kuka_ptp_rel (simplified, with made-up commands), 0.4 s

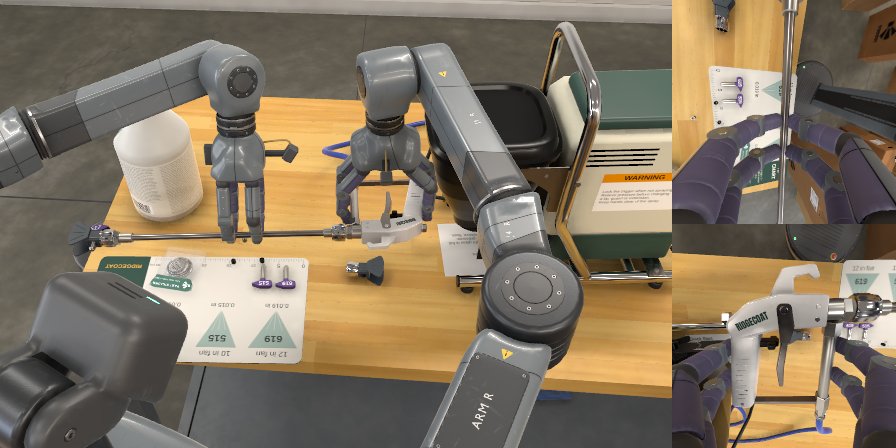R joints 96 12 -92 50 -87 95 104, 731 2 218, 0 -4 -100, -40 92 -4, 115, tips 22 -68 177, 22 67 176, -22 69 176, -22 -76 176. L joints 98 50 -96 84 -70 102 -120, 576 195 228, -30 -11 -95, -86 -41 32, 3, tips 22 11 175, 22 -11 175, -22 -12 175, -22 11 175. Torso joints 763. Camera -63 -275 1090, 61 29 -74, 40 -91 -2

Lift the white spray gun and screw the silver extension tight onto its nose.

R: PTP_REL {A1 -0.32, A2 -1.32, A3 -0.12, A4 -2.24, A5 0.56, A6 1.34, A7 -0.95}
R: GRIP(100.2)
L: PTP_REL {A1 4.75, A2 6.12, A3 0.18, A4 18.51, A5 -16.31, A6 -8.09, A7 10.59}
L: GRIP(0.0)
